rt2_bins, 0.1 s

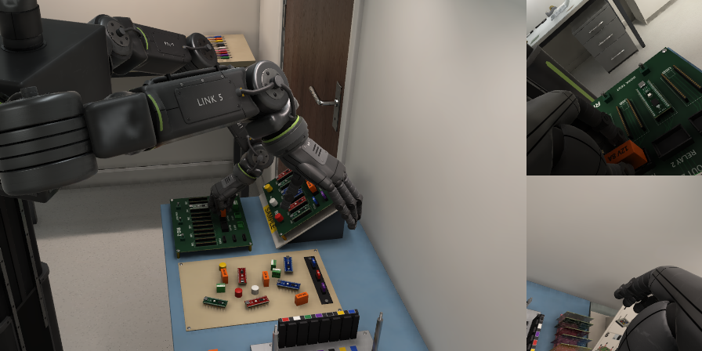R 560 -100 502, 0 0 -100, 100 0 0, 81, tips 13 -10 103, 18 89 104, 3 90 105, -11 90 102, -24 88 86. L 242 459 54, -3 6 -100, 87 49 0, 9, tips 12 -28 105, 20 -48 106, 5 -50 105, -8 -35 50, -18 -34 45. Base. Camera 640 -829 1020, -19 82 -54, 97 24 3

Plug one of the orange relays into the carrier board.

0 128 128 128 128 128 128 0 128 128 128 128 128 128 128 128 128 128 128 128 128 128 128 128 128 128 128 128 128 255 128 128 128 128 128 128 128 128 128 128 128 128 128 128 128 128 128 128
